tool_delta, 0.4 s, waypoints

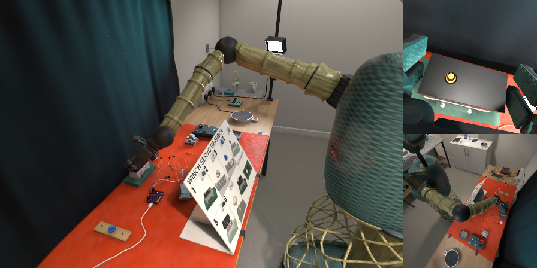R -332 613 849, -69 68 27, 36 0 93, 103. Base. Camera 701, -2 50 87, 100 5 0

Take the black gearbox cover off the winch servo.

R501500499500500500478 B500500500
